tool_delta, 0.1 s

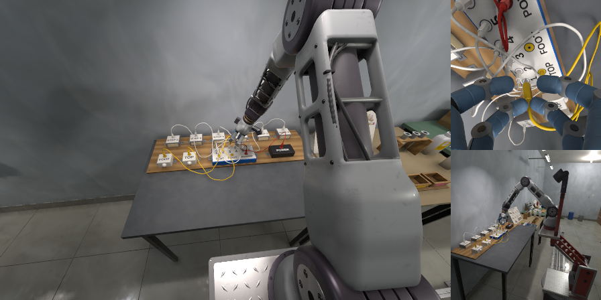R 49 530 615, -38 91 14, -31 2 -95, 22, tips 18 -19 131, 18 19 130, -18 12 147, -18 -5 144. Base. Head -6 45. Camera 692, 0 70 71, 100 0 0

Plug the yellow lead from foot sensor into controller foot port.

R525502524490503502500t500500500i500500500m498492497r499506498 B500500500 E500500
